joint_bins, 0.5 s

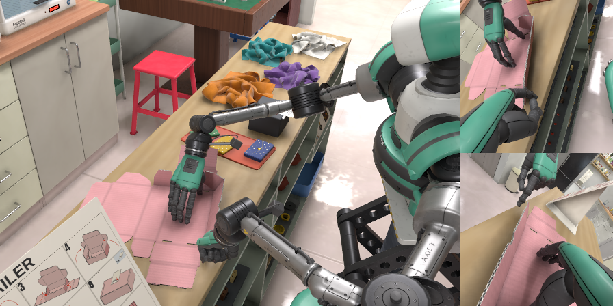R joints 58 22 -55 70 79 -65 -51, 557 -23 14, 2 3 -100, 17 98 4, 96, tips 15 -14 122, 21 106 124, 4 106 125, -13 107 122, -28 102 104. L joints 70 63 -78 110 79 -62 -10, 442 203 43, -15 22 -96, -55 79 27, 0, tips 33 -78 95, 29 -110 121, 6 -40 64, -10 -37 59, -22 -38 54. Torso joints 251. Base. Camera 410 885 873, 5 -80 -59, -99 -10 5

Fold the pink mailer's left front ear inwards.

128 128 128 128 128 128 128 238 128 128 128 128 128 128 128 129 128 128 128 128 128 128 128 138 106 135 97 137 115 116 0 128 128 128 128 128 128 128 128 128 128 128 128 128 128 128 128 128 128 128
